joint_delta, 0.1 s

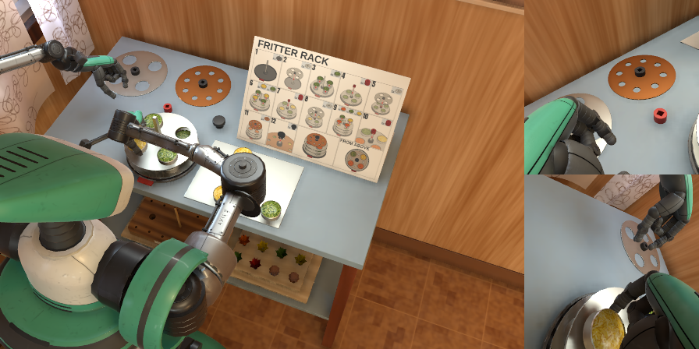R joints 92 2 -93 92 51 -67 45, 451 193 84, 14 -12 -98, 65 76 -1, 32, tips 15 15 124, 15 78 126, 6 45 62, -10 43 56, -22 42 51. L joints -54 118 40 81 142 -35 -15, 590 340 96, -7 -40 -91, -99 17 1, 20, tips 15 -22 124, 15 -71 125, 6 -44 74, -10 -40 66, -21 -39 60. Torso joints 232. Base. Camera -187 -507 1213, 51 25 -83, 43 -90 -1

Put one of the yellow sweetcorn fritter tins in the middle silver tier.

R494498496496493505502485t501514498i502487498m500500500r500500500l500500500 L500500500500500500500499t500500501i500500500m500500500r500500500l500500500
